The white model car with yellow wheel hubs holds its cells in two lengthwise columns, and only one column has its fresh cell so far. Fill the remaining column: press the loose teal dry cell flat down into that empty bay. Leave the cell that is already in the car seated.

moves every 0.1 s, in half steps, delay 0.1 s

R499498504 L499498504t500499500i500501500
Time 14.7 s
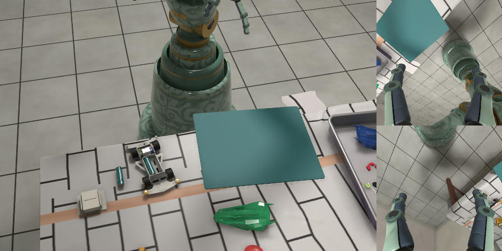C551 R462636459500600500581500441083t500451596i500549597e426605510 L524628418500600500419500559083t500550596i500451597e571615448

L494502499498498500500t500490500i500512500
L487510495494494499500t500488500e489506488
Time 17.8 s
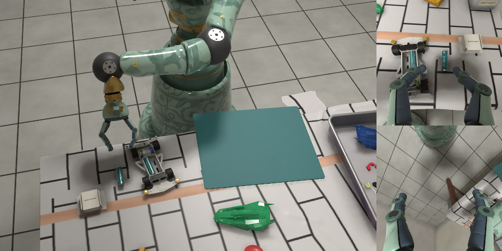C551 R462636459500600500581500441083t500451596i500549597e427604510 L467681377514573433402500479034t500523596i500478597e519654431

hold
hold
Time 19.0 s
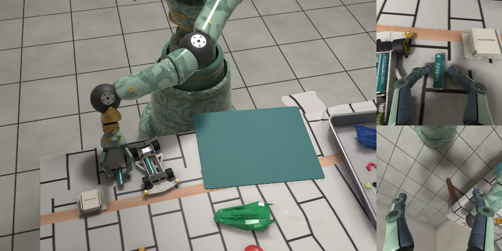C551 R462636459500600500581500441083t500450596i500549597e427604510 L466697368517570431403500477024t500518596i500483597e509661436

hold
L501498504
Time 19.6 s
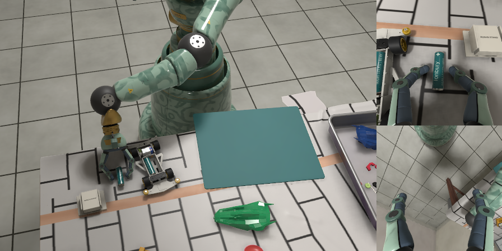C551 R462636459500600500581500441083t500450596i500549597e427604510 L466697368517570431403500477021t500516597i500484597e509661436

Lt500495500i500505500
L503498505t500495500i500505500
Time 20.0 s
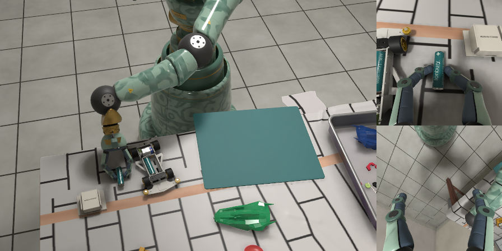C551 R462636459500600500581500441083t500451596i500549597e427604510 L466697368517570431403500477012t500511597i500488597e510662436

Lt500495498i500507497
Lt500488493i500519490
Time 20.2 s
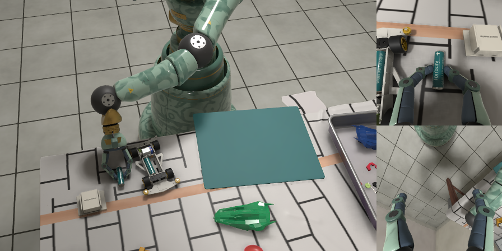C551 R462636459500600500581500441083t500451596i500549597e427604510 L466697368517570431403500477011t500510597i500488597e510662436

Lt500481488i500528481
Lt500479487i500529480
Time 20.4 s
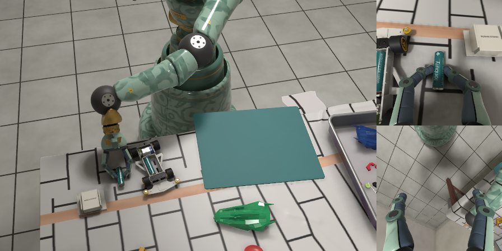C551 R462636459500600500581500441083t500450596i500549597e427604510 L466697368517570431403500477008t500509596i500490596e510662436

hold
hold
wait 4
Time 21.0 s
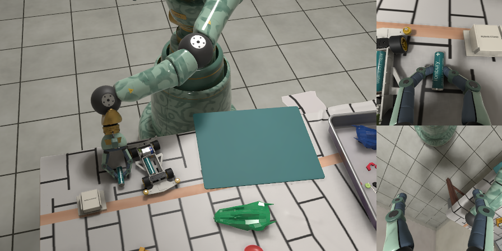C551 R462636459500600500581500441083t500450596i500549597e427604510 L466697368517570431403500477008t500509596i500490596e510662436

L501496504
L501486504500498502500
L503476503500496502500
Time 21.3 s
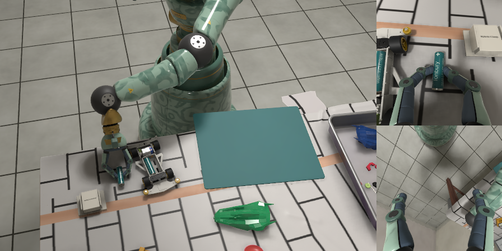C551 R462636459500600500581500441083t500450596i500549597e427604510 L466696368517570431403500476008t500509596i500490596e510661436

L514460507501492504500
L529450512504490507500
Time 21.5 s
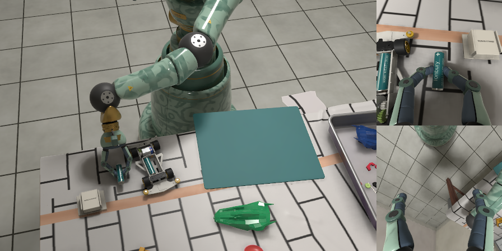C551 R462636459500600500581500441083t500450596i500549597e427604510 L467693368518571432404499473008t500509596i500490596e511660435

L552464521506488509500e558508483
L568484528506486509500e570534490
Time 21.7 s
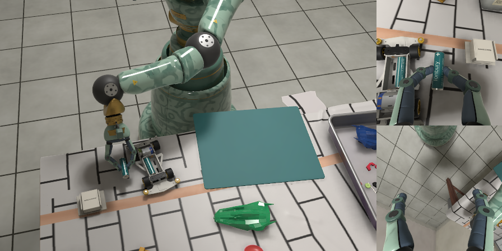C551 R462636459500600500581500441083t500451596i500549597e427604510 L474689371518574435405495468008t500509596i500490596e518660433

R500498502 L572496527504486509500e567544499
L567500524504488507500e557542506
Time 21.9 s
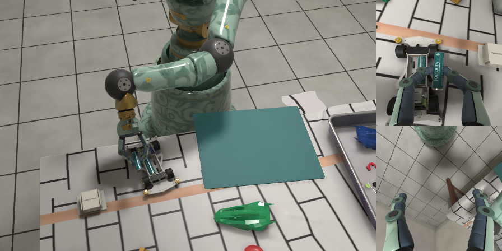C551 R462636459500600500581500441083t500451596i500549597e427604510 L480688373519575437407493464008t500509596i500490596e526665432

L545504519503492505500e534532507
L525506511500494502500e513520505
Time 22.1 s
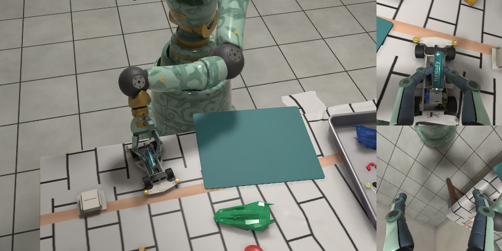C551 R463636459500600500581500441083t500451596i500549597e427604510 L485689375519576438408492461008t500509596i500490596e531669433

L509504504
hold
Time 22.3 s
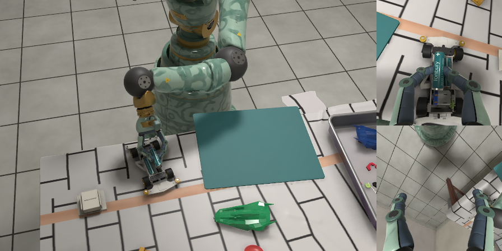C551 R462636459500600500581500441083t500450596i500549597e427604510 L486690375520576438409492460008t500509596i500490596e531670433

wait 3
L499498504
hold
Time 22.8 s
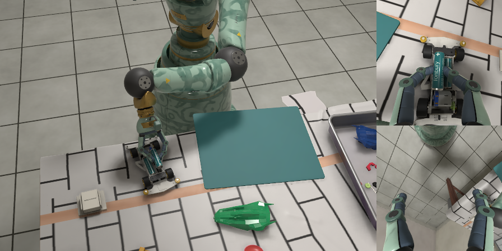C551 R462636459500600500581500441083t500450596i500549597e427604510 L486690375520576438409492460008t500509596i500490596e531670433

L498500502
hold
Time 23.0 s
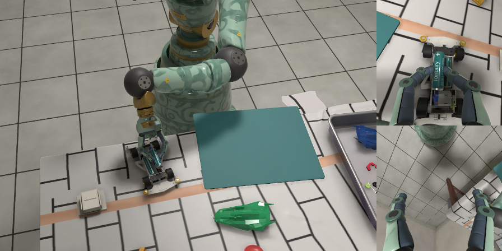C551 R462636459500600500581500441083t500450596i500549597e427604510 L486690375520576438409492460008t500509596i500490596e531670433

hold
L501496504500500502500
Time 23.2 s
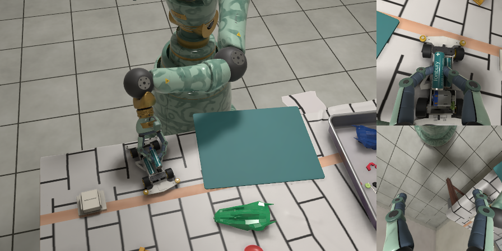C551 R462636459500600500581500441083t500450596i500549597e427604510 L486690375520576438409492460008t500509596i500490596e531670433

L501498504
L498504502500498500500
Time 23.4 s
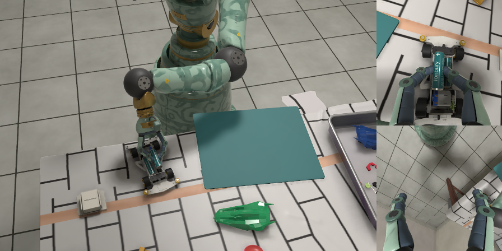C551 R462636459500600500581500441083t500450596i500549597e427604510 L486690375520576439409491460008t500509596i500490596e531670433

L498508500
L498508502500498500500e487510505
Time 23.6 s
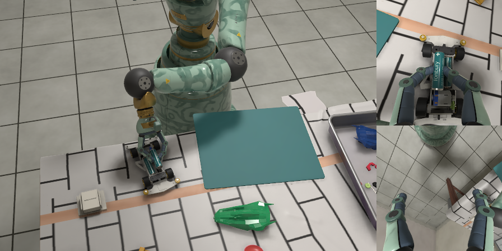C551 R462636459500600500581500441083t500450596i500549597e427604510 L486691375520576439409491459008t500509596i500490596e531670433

L498506502
L500504502
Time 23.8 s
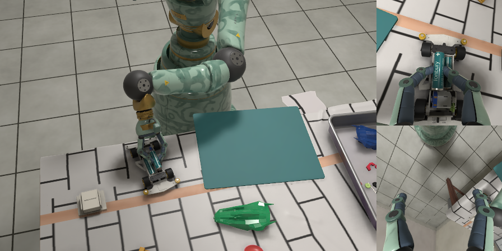C551 R462636459500600500581500441083t500450596i500549597e427604510 L486692375521576439409491458008t500509596i500490596e530672434

L501504504
L501502504e493508504
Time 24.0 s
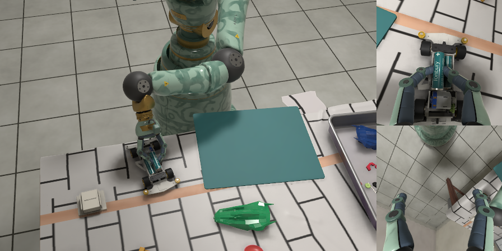C551 R462636459500600500581500441083t500450596i500549597e427604510 L486693375521576439409491458008t500509596i500490596e530672434

hold
hold
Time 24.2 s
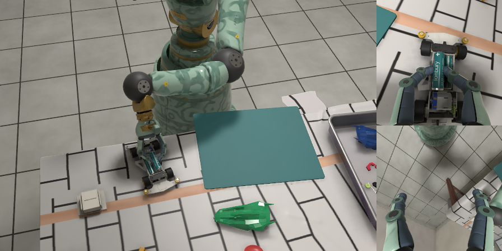C551 R462636459500600500581500441083t500450596i500549597e427604510 L486693375521576439410491458008t500509596i500490596e529673435

L500498502t500485492i500523487
Lt500495498i500509497
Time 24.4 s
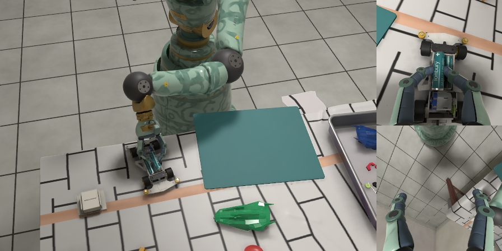C551 R462636459500600500581500441083t500450596i500549597e427604510 L486693375521576439410491458008t500509596i500490596e529673435

Lt500501500i500499500e491506504
L500496502t500503500i500497500
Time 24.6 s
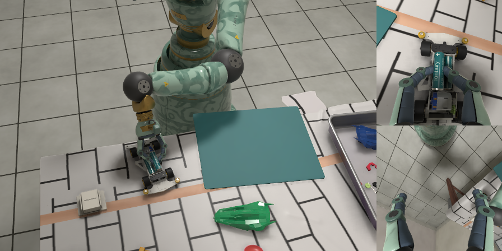C551 R462636459500600500581500441083t500450596i500549597e427604510 L486693375521576439410491458010t500510596i500489597e529673435

L500488502501500496500
L501480504504502491500
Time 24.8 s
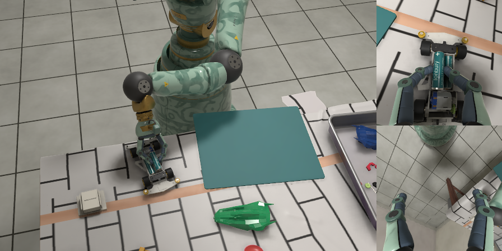C551 R462636459500600500581500441083t500450596i500549597e427604510 L486692375522576439409492458014t500512596i500487596e528673435

L498478509504502489500t500501500
L496480511504502491500t500502500i500499500
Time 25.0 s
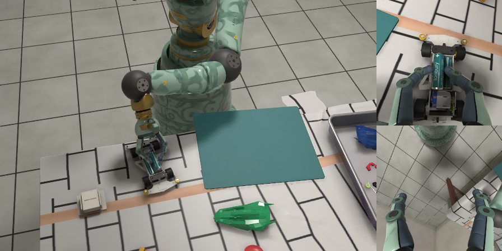C551 R462636459500600500581500441083t500451596i500549597e427604510 L486690376524577440409497459014t500512596i500487596e527672434

L498488511503502493500
hold
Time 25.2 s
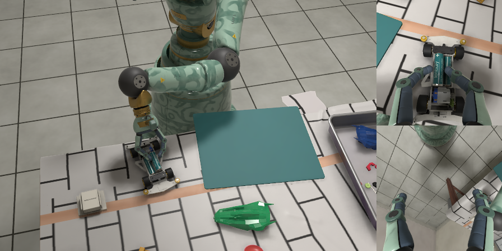C551 R462636459500600500581500441083t500450596i500549597e427604510 L485689376526577441409500460016t500513596i500486596e527671434

hold
hold
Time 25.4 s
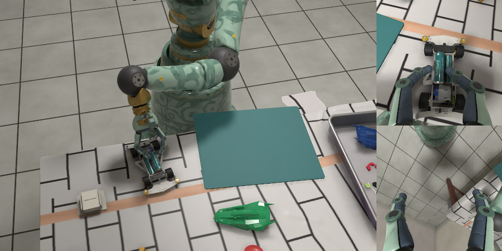C551 R462636459500600500581500441083t500450596i500549597e427604510 L485689377526577441408500460017t500514596i500486596e527671434

hold
Lt500496501i500504501
hold
Lt500496500i500505500
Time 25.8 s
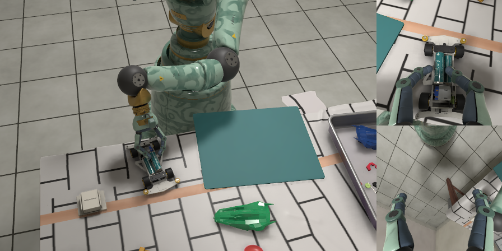C551 R462636459500600500581500441083t500450596i500549597e427604510 L485689377526577441408500460011t500511597i500489597e527671434

Lt500495500i500506500
Lt500495500i500506500
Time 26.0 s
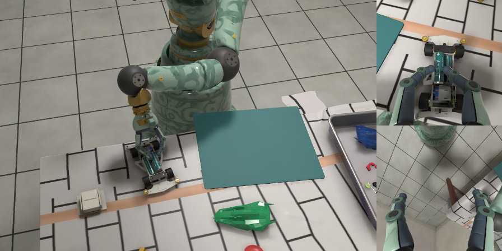C551 R462636459500600500581500441083t500450596i500549597e427604510 L485689377526577441408500460007t500509596i500491597e527671434

Lt500495500i500506500
Lt500495500i500506500
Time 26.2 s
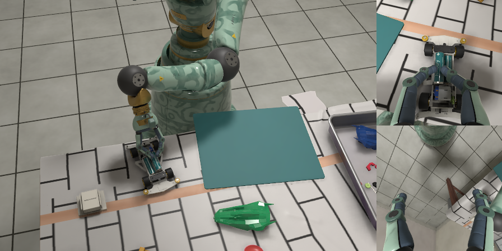C551 R462636459500600500581500441083t500450596i500549597e427604510 L485689377526577441408500460000t500505597i500495597e527671434

Lt500496498i500506497
L500498502t500489495i500516491
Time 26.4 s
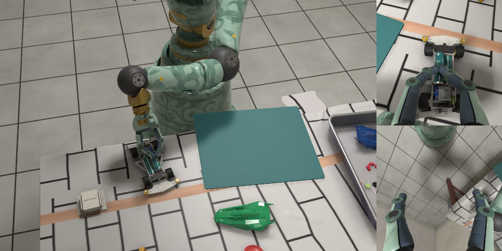C551 R462636459500600500581500441083t500450596i500549597e427604510 L485689377526577441408500460000t500504596i500497597e527671434

L500502502t500488494i500518490
L500506502t500495498i500507497
L500508502t500496498
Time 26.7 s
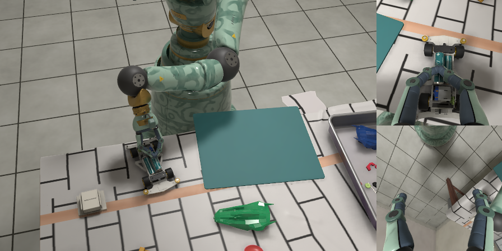C551 R462636459500600500581500441083t500450596i500549597e427604510 L485689376526576441408500460000t500503596i500497597e527671434

L500508502t500497498
L500510502
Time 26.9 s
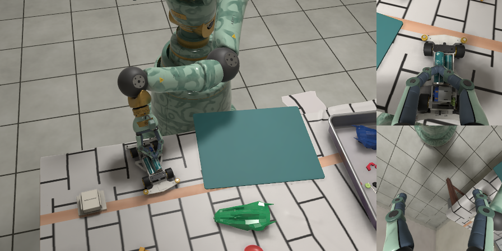C551 R462636460500600500581500441083t500450596i500549597e427604510 L485690376526576441408500460000t500503596i500496597e527672434

L500512500i500507497
L500514500
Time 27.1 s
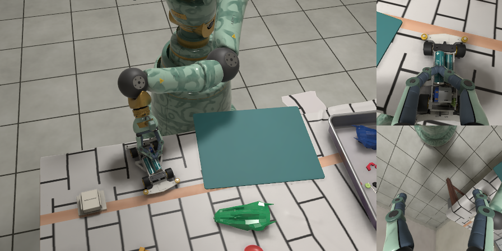C551 R462636459500600500581500441083t500450596i500549597e427604510 L485691376526576441408500460000t500504596i500497597e526672435

L502514502t500493496i500511494
L502514502t500493497e493512506
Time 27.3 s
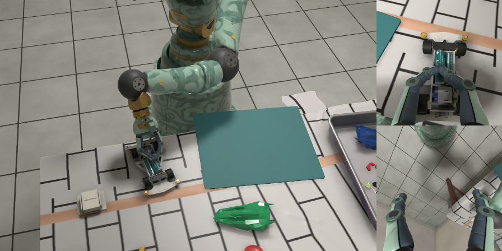C551 R462636460500600500581500441083t500451596i500549597e427604510 L485692376526576441408500460000t500504596i500496597e527673435

L502514500e492514508
L502518500e492514508
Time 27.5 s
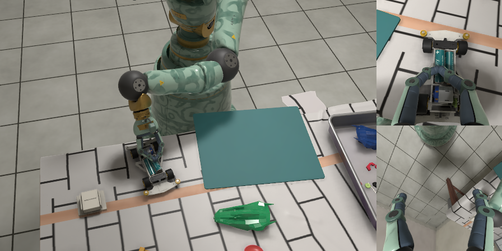C551 R462636460500600500581500441083t500450596i500549597e427604510 L485692376526576440408500460000t500503596i500496597e526674436

L502522500t500493497i500513494e492514508
L502524502e494516508
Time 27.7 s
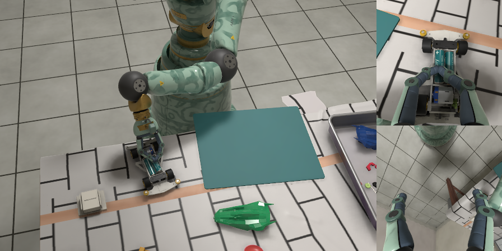C551 R462636460500600500581500441083t500450596i500549597e427604510 L485693376526576440408499460000t500503595i500495597e525675436

L502528502e494516508
hold
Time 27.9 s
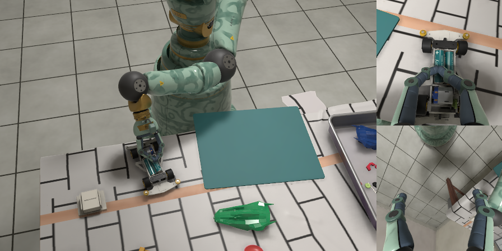C551 R462636460500600500581500441083t500450596i500549597e427605510 L485693376526576440408499460000t500503595i500495596e525676437

hold
hold
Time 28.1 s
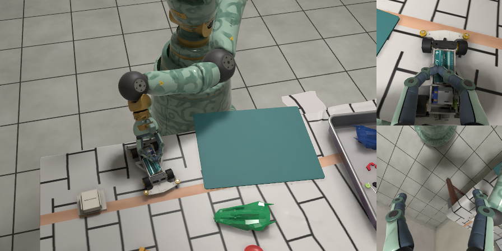C551 R462636460500600500581500441083t500450596i500549597e427605510 L485693376526575440408499460000t500503595i500495596e524676437

L504512499t500495498i500511495
L504500499t500502500i500503498
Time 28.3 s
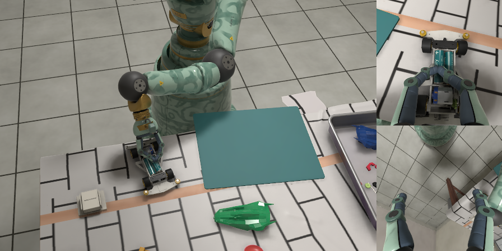C551 R462636460500600500581500441083t500450596i500549597e427605510 L485693376526576440408500460000t500503595i500495596e524676437

L505494497t500509501i500494500
L505490495t500512501i500491500
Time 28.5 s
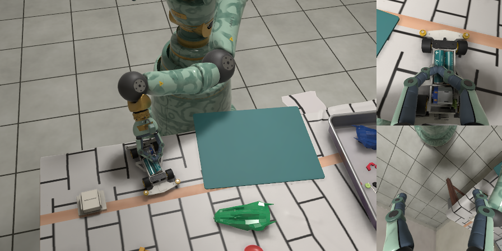C551 R462636459500600500581500441083t500450596i500549597e427605510 L485693376526576441408500460000t500504595i500495596e524675436

L507488494i500490501
L507490494i500494501
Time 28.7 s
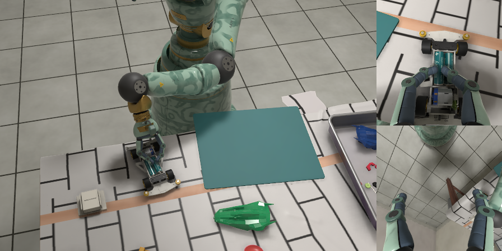C551 R462636459500600500581500441083t500450596i500549597e427604510 L486692375526577441408500460014t500513596i500488596e525675436

hold
hold
